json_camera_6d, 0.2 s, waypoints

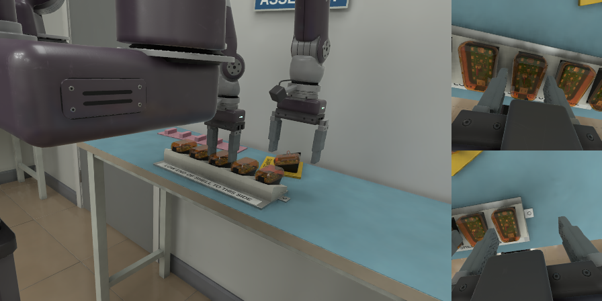R 155 2 668, -9 95 29, 79 24 -56, 94. L -10 9 775, -7 95 30, 80 24 -55, 57. Base. Camera 302, 8 -95 -30
{"right": {"position": [0.155, 0.002, 0.668], "rotation": [0.606, -0.182, 0.775, 0.791, 0.243, -0.562], "gripper": 0.094}, "left": {"position": [-0.010, 0.009, 0.775], "rotation": [0.593, -0.200, 0.780, 0.801, 0.237, -0.549], "gripper": 0.057}, "base": [0.000, 0.000, 0.000]}

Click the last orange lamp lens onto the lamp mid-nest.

{"right": {"position": [0.154, 0.002, 0.668], "rotation": [0.613, -0.174, 0.771, 0.785, 0.244, -0.569], "gripper": 0.094}, "left": {"position": [-0.008, -0.009, 0.771], "rotation": [0.611, -0.199, 0.767, 0.789, 0.237, -0.567], "gripper": 0.057}, "base": [0.001, 0.000, 0.000]}
